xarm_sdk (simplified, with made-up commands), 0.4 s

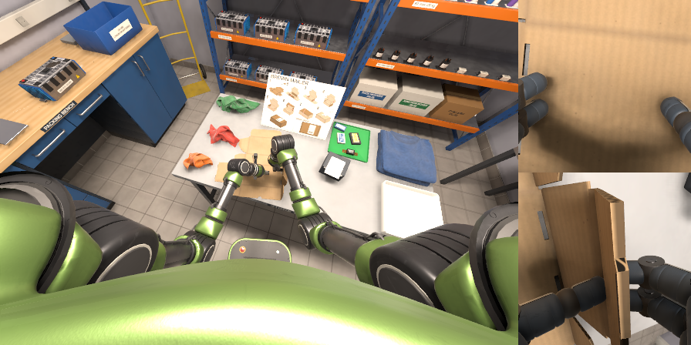R 510 -115 75, -2 -50 -86, -2 -86 50, 0, tips 0 -5 127, 12 9 129, -12 8 130. L 519 50 22, 38 4 -92, -1 -100 -4, 90, tips 0 54 145, 12 -53 147, -12 -53 147. Base. Camera 91 4 872, 45 3 -89, 6 -100 0
right.set_servo_cartesian([509.8, -114.8, 75.4, 149.7, 0.1, -1.6])
right.set_gripper_position(0)
right.move_thumb(0.0, -5.3, 126.8)
right.move_index(11.5, 8.6, 129.0)
right.move_middle(-11.5, 8.3, 129.6)
left.set_servo_cartesian([518.6, 49.8, 21.6, -177.3, -22.4, -1.5])
left.set_gripper_position(607)
left.move_thumb(0.0, 54.3, 145.5)
left.move_index(11.5, -52.8, 146.9)
left.move_middle(-11.5, -53.0, 146.7)
base.move(0.0, 0.0, 0.0)

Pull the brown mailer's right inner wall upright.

right.set_servo_cartesian([509.9, -141.3, 60.6, 164.0, 0.2, -1.5])
right.move_thumb(0.0, 7.9, 116.9)
right.move_index(11.5, -2.4, 122.5)
right.move_middle(-11.5, -5.9, 121.2)
left.set_servo_cartesian([517.7, 50.9, 8.2, -177.4, -22.0, -1.6])
left.set_gripper_position(616)
left.move_thumb(0.0, 56.6, 145.8)
left.move_index(11.5, -52.5, 146.9)
left.move_middle(-11.5, -49.0, 148.1)
